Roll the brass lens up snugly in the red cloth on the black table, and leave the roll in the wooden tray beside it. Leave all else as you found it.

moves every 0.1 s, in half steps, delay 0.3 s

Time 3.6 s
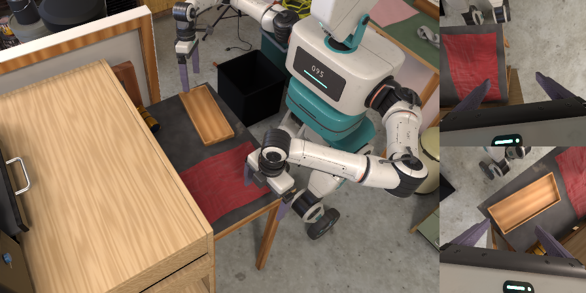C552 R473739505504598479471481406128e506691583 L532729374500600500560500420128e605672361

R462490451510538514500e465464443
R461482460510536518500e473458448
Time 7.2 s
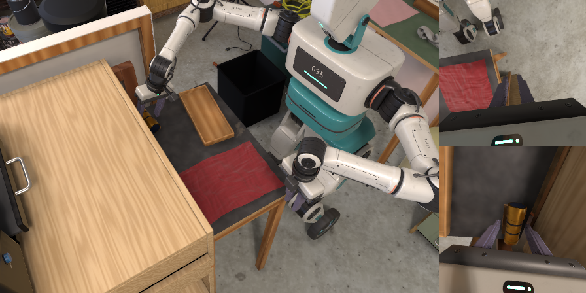C552 R432757477468595502424476440069e486681543 L555740377500600500549500413026e627679355

R500500500500500500460
R500500500500500500460
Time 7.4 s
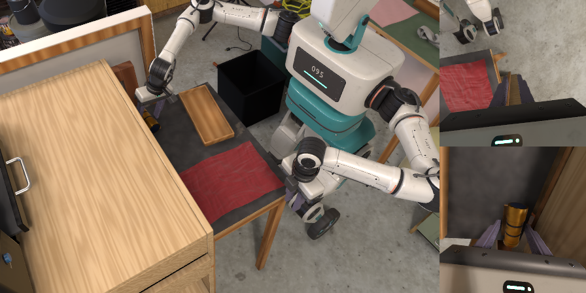C552 R431758478468595502424475440069e486682543 L555740377500600500549500413026e627679355

R500500500500500500460
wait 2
R502500501500500500475
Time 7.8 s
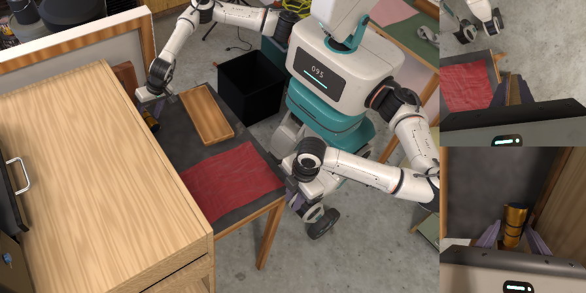C552 R431758478468595502424475440069e486682543 L555740377500600500549500413026e627679355

R502500501
hold
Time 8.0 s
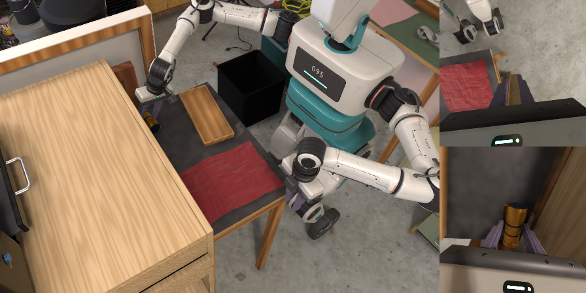C552 R431758477468595502424475440048e486682543 L555740377500600500549500413026e627679355

R500496500
R502480501e501486498
